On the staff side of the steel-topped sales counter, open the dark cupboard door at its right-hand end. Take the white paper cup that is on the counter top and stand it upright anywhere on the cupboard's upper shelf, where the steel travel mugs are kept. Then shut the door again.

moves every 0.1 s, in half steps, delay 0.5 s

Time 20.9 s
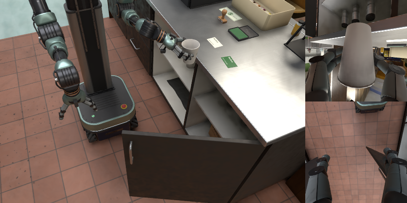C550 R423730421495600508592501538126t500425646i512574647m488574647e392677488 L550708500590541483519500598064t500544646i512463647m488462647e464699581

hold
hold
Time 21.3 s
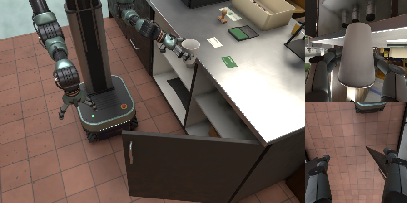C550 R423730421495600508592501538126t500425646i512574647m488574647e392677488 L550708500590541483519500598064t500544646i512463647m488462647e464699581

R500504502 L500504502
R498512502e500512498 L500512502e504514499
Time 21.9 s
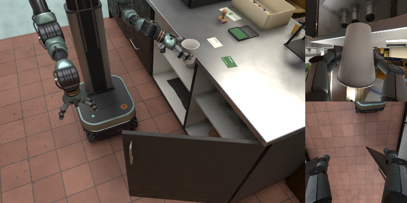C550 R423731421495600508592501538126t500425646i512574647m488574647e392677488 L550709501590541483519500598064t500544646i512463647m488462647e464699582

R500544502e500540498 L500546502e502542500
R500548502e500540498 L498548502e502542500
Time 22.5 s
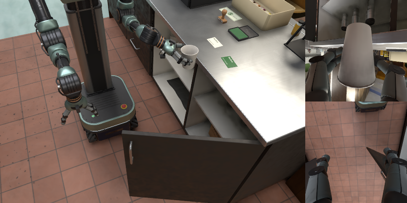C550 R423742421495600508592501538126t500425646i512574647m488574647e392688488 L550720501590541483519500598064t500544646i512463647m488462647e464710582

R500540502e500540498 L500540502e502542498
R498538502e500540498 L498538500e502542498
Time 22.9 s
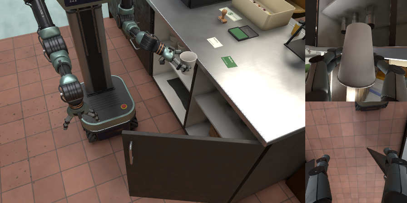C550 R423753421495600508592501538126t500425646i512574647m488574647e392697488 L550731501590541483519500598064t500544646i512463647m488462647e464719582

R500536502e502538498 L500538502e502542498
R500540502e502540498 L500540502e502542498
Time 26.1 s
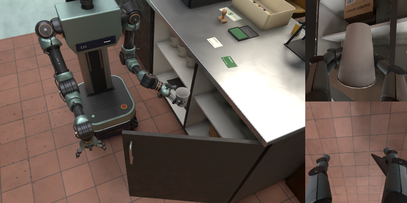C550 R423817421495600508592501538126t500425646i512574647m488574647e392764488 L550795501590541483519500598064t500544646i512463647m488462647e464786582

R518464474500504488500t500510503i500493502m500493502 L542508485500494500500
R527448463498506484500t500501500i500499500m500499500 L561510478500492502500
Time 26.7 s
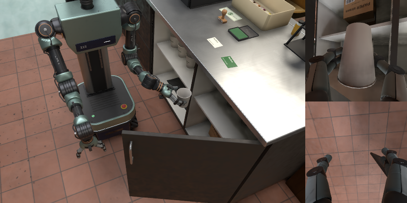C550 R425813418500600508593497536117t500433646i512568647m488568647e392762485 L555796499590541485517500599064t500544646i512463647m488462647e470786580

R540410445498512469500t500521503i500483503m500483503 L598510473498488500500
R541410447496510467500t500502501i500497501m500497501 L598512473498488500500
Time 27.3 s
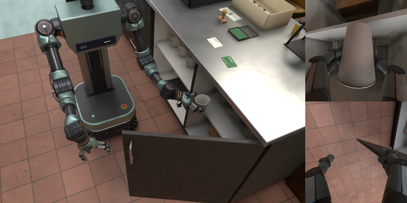C550 R440786399533594504591467525092t500446648i512555649m488555649e391744471 L588801490591540498502500600064t500544646i512463647m488462647e498780564

R551424481497508473500 L544518490500492500500
R555436495499504480500 L525518495500494500500
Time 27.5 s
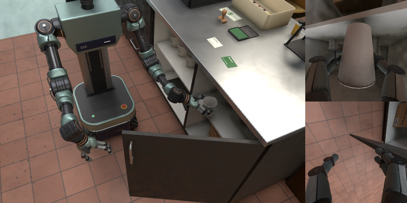C550 R443779395541591502589460522100t500441647i512558648m488558648e391738467 L596802488591540502498500600064t500544646i512463647m488462647e504776557

R553456509500502484500 L508514497500494500500
R546468516499500490500 L500508498
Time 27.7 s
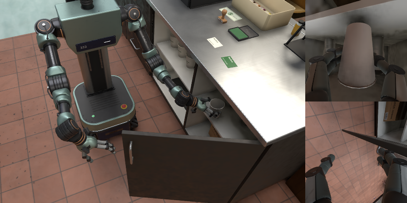C550 R449769390551586499585450519109t500437646i512562647m488562647e391730464 L605804486591541506493500600064t500544646i512463647m488462647e510769550

R528486516
hold
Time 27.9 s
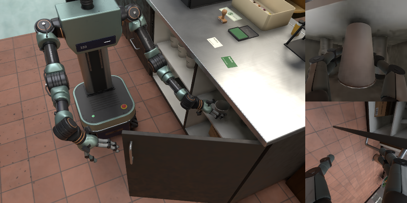C550 R456759387561579497579441517109t500437646i512563647m488563647e392724463 L611806485591541510489500599064t500544646i512463647m488462647e513764543

R497498504500500498500
hold
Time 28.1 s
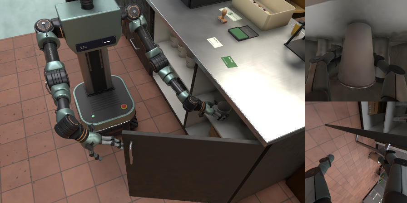C550 R461755387564577497576437516109t500436645i512563647m488563647e394721463 L612808485591540512487500599064t500544646i512463647m488462647e514760539

hold
hold
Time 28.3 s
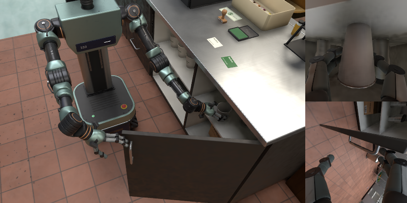C550 R465753389565576497575436517109t500436645i512563647m488563647e395721463 L612808484591541512487500599064t500544646i512463647m488462647e514759538

hold
hold
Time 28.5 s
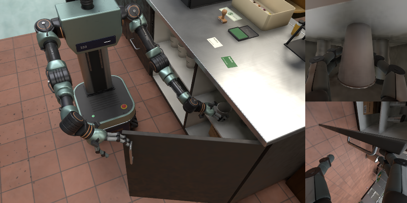C550 R465753389566575497575435516109t500436645i512563647m488563647e395721463 L612808484591541512487500599064t500544646i512463647m488462647e514759538

R496500503
hold
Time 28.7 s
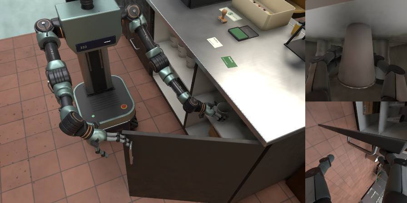C550 R465753389566575497574435516109t500436645i512563647m488563647e395721463 L612808484591541512487500599064t500544646i512463647m488462647e514759538

R497498504
hold
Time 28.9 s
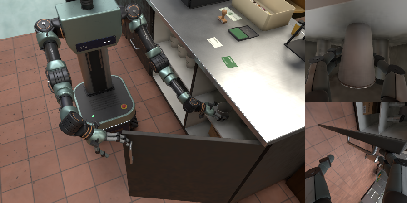C550 R465753389566575497575435516109t500436645i512563647m488563647e395721463 L612808484591541512487500599064t500544646i512463647m488462647e514759538

hold
R516496528502492498500 Lt500499500i500501500
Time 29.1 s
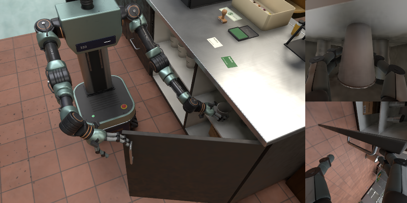C550 R464753389566575497575435516109t500436645i512563647m488563647e395721463 L612808484591541512487500599064t500544646i512463647m488462647e514759538

R535496553505486495500 L498498502t500499500i500501500m500501500
R548498575509480493500 Lt500502500i500498500m500498500
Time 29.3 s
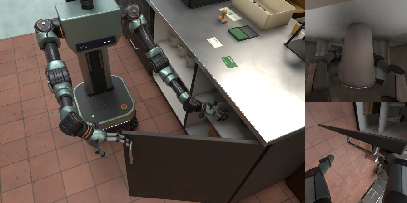C550 R464754389566575497575435516109t500436645i512563647m488563647e395722463 L612808484591541512487500599064t500544646i512463647m488462647e514759538

R546500579509478493500 L497498504t500503500i500497500m500497500
R549500587509476493500 Lt500504500i500495500m500495500
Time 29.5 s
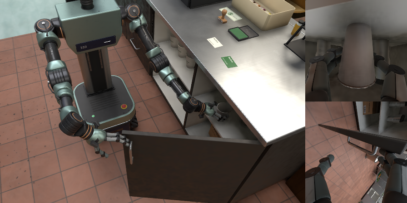C550 R464753389566575497575435516109t500436645i512563647m488563647e395722463 L612808484591541512487500599064t500544646i512463647m488462647e514759538

R550500591509476491500 Lt500508500i500489500m500490500
R548500591509478491500 Lt500515500i500482500m500483500
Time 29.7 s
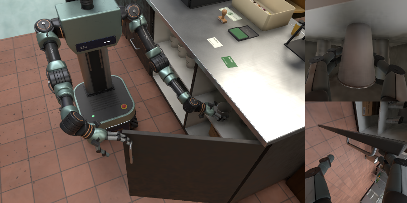C550 R469753396568574503572433520109t500436645i512562647m488563647e397724465 L612809484591541512487500599064t500544646i512463647m488462647e514759538

R543500584509478491500 L496496501t500514500i500482500m500483500
R538500578509480491500 L488494500t500508499i500488499
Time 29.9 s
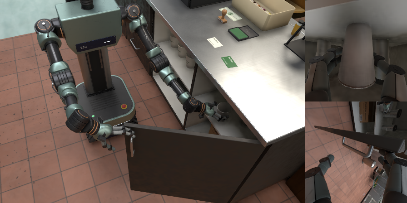C550 R473753402568572509569431522109t500436645i512562647m488563647e399728467 L612809484591541512487500599067t500545646i512462647m488461647e514759538

R533500573507482493500 L474490499i500495499
R529500566507484493500 L452484496
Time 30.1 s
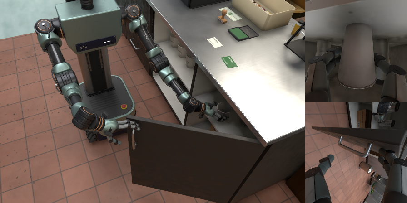C550 R480753414570569520564428526109t500436645i512563647m488563647e402732470 L612809484591541512487500599079t500551646i512455647m488455647e514759539

R528498562507486493500 L432480495
R521500557507486493500 L422478494
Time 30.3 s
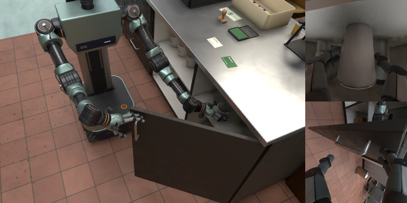C550 R484754421570567525561426528109t500436645i512563647m488563647e405736473 L612809484591541512487500599097t500559646i512445647m488445647e514759539

R515500552507486493500 L426478492
R512500548507486493500 L444484495
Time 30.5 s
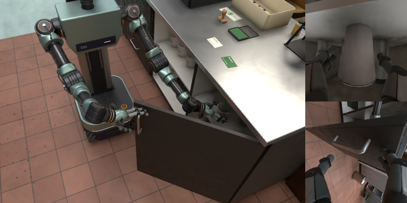C550 R489754431570564533556423531109t500436645i512563647m488563647e407738476 L608808484591541512487500599103t500561645i512440647m488441647e513762540

R508498543507484491500 L466490497
R505500537507486491500 L484492500
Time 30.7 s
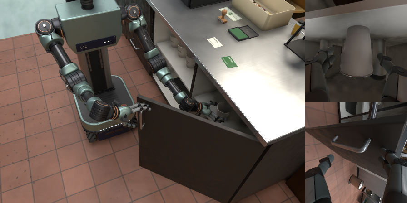C550 R492754438569561538552421531109t500436645i512563647m488563647e409740479 L601806483590541511487500599104t500561645i512440647m488440647e508766543

R499500534507486491500
R480502528505490491500
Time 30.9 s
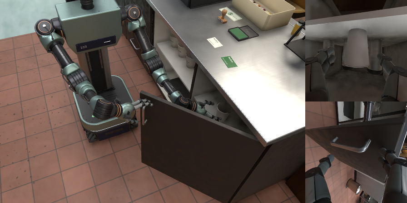C550 R493754442569559542550419532109t500436645i512563647m488563647e410742481 L595804482590541511487500599104t500561645i512440647m488440647e504770545

R465506522503496490500
R470506512501498492500
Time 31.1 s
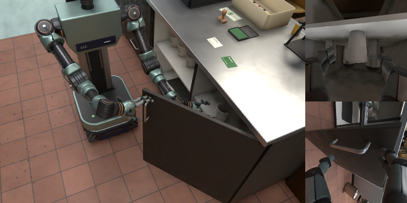C550 R494754448568555549544416532109t500436645i512563647m488563647e411743482 L590803482591541512487500599104t500561645i512440647m488440647e501771545

R487500506
hold
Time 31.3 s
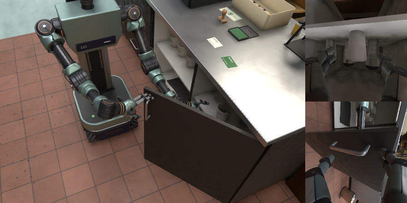C550 R494754451567551554540414532109t500436645i512563647m488563647e412744483 L590803482591541512487500599104t500561645i512440647m488440647e501772545

hold
hold
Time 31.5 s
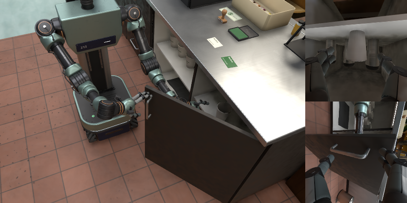C550 R491755452568549554537413532109t500436645i512563647m488563647e410749485 L590803482591541512487500599104t500561645i512440647m488440647e501772545

hold
R498498498 L498498500
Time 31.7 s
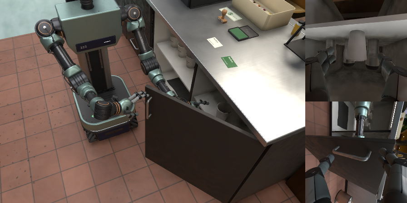C550 R489755453569548555536412532109t500436645i512563647m488563647e409750486 L590803482591541512487500599104t500561645i512440647m488440647e501772545

L498498498
R500498498
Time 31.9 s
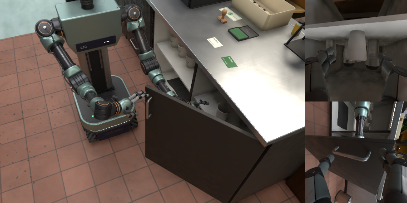C550 R490755453569548555536412532109t500436645i512563647m488563647e409750486 L590803482591541512487500599104t500561645i512440647m488440647e501772545

hold
R498496502
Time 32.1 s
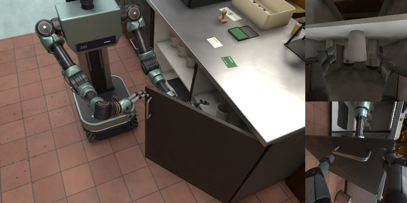C550 R490755453569548555536412532109t500436645i512563647m488563647e409750486 L590803482591541512487500599104t500561645i512440647m488440647e501772545

hold
R477504507501502496500 L498492500t500491500i500509500m500508500
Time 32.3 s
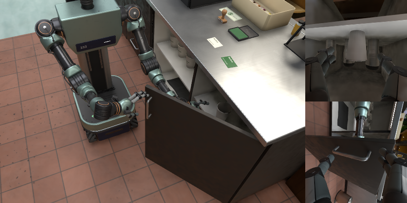C550 R490755453569548555536412532109t500436645i512563647m488563647e409750485 L590803481591541512487500599104t500561645i512440647m488440647e501771545

R439514518500502488500 L497482496498500502500i500512500m500511500
R414518527500502484500 L491464489497500506500t500494500i500505500m500510500
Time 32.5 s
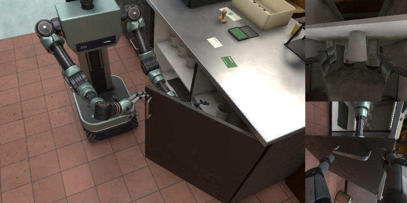C550 R490755452569548555536412532109t500436645i512563647m488563647e409749485 L590803481591541512487500599104t500561645i512440647m488440647e501771545

R416516527500502484500 L488442482495502507500t500499500i500505500m500504500
R436512524500502488500 L485422476493504509500m500502500
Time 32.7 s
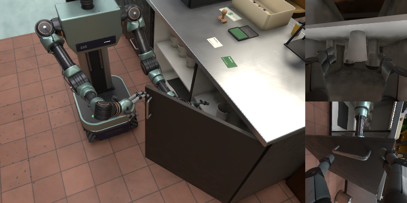C550 R490755453569548555536412532109t500436645i512563647m488563647e409750485 L590803481591541512487500599104t500561645i512440647m488440647e501771545

R457508517499500492500 L482406471492504513500t500499500
R479502509 L478396469490506515500t500496500
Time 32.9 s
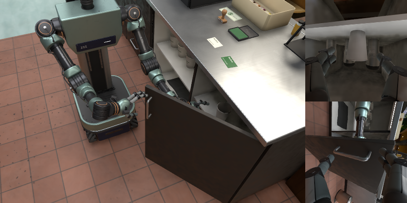C550 R482757455572544554531410532109t500436645i512563647m488563647e405756488 L590801480590542511487501599088t500554645i512449646m488448647e501771545

R491502505 L476390469490506515500t500497500i500503500m500502500
L474392468490506515500t500491501i500508500m500508500
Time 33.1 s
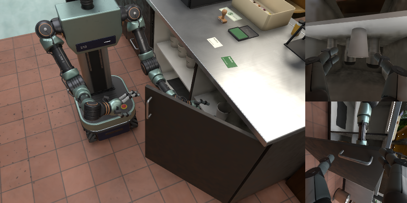C550 R473759457575540553527409531109t500436645i512563647m488563647e399764492 L588795478589545510488502599086t500554645i512450647m488451647e501771544

L472394468490506515500t500498500i500502500m500502500
L468394467490506513500i500497500m500499500
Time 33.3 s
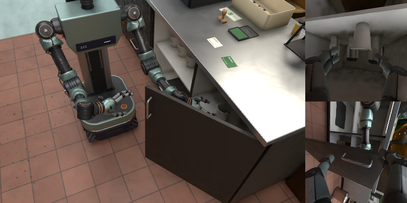C550 R470759459576539552525409532109t500436645i512563647m488563647e395767494 L587787476587548507489504599085t500554645i512451646m488451647e501769542

L462400467492506513500
L459400462492506513500i500497500
